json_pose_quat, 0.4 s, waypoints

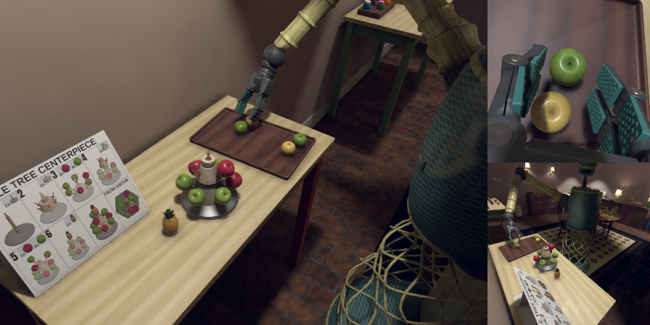R 718 -381 80, 31 55 -77, 88 -48 0, 56. Camera 514 808 866, 13 -75 -65, -98 -20 3
{"arm": {"position": [0.718, -0.381, 0.080], "rotation": [0.169, -0.811, -0.479, -0.290], "gripper": 0.056}}

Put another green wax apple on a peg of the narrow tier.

{"arm": {"position": [0.731, -0.357, 0.036], "rotation": [0.169, -0.811, -0.478, -0.290]}}
